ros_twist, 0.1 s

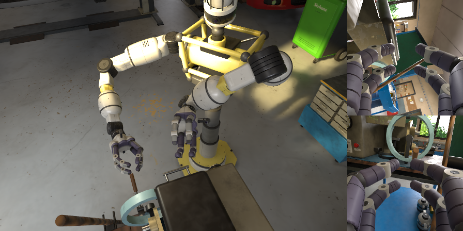R 853 -53 975, 46 88 8, 87 -47 14, 24, tips 29 -25 235, 29 25 234, -29 25 234, -29 -25 234. L 771 221 1256, 86 47 19, -9 -23 97, 47, tips 29 36 235, 29 -36 234, -29 -36 234, -29 36 234. Camera 1267 547 2051, -56 -42 -71, -57 82 -3

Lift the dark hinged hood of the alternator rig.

right_twist: {linear: {x: 0.076, y: 0.039, z: -0.068}, angular: {x: 0.26, y: 0.23, z: -0.33}}
right_gripper: {position: 0.024}
right_thumb: {thumb_x: 0.000, thumb_y: 0.000, thumb_z: 0.000}
right_index: {index_x: 0.000, index_y: 0.000, index_z: 0.000}
right_middle: {middle_x: 0.000, middle_y: 0.000, middle_z: 0.000}
right_ring: {ring_x: 0.000, ring_y: 0.000, ring_z: 0.000}
left_twist: {linear: {x: 0.073, y: -0.038, z: -0.124}, angular: {x: -0.04, y: -0.29, z: 0.13}}
left_gripper: {position: 0.047}
left_thumb: {thumb_x: 0.000, thumb_y: 0.000, thumb_z: 0.000}
left_index: {index_x: 0.000, index_y: 0.000, index_z: 0.000}
left_middle: {middle_x: 0.000, middle_y: 0.000, middle_z: 0.000}
left_ring: {ring_x: 0.000, ring_y: 0.000, ring_z: 0.000}
